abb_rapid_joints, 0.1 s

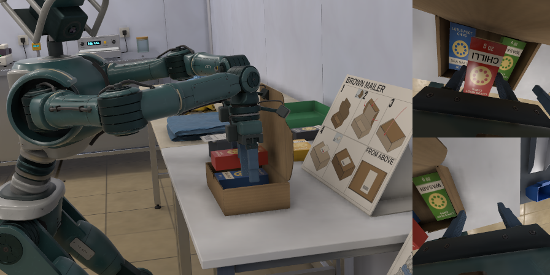R joints 97 50 -92 91 -91 97 -149, 507 -296 918, 2 -11 -99, 16 -98 12, 72. L joints 98 -9 -93 56 -81 92 -105, 492 -104 925, -1 1 -100, 17 -99 -1, 64. Torso joints 306. Base. Camera 443 -1549 1302, -2 97 -23, 100 1 -7
T_ROB_R: MoveAbsJ [96.7,49.9,-91.8,90.7,-91.4,96.8,-149.2], vmax, fine, tool0;
T_ROB_R: g_MoveTo 71.8;
T_ROB_L: MoveAbsJ [98.1,-9.3,-92.5,56.0,-81.0,91.8,-105.0], vmax, fine, tool0;
T_ROB_L: g_MoveTo 63.8;
Set_torso [306.4];
Set_base [0.0,0.0,0.0];

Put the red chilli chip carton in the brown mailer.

T_ROB_R: MoveAbsJ [96.7,49.9,-91.8,90.6,-91.4,96.7,-149.2], vmax, fine, tool0;
T_ROB_L: MoveAbsJ [97.2,-10.6,-93.1,53.1,-81.5,91.3,-106.7], vmax, fine, tool0;
T_ROB_L: g_MoveTo 60.9;
Set_base [0.1,0.0,0.0];
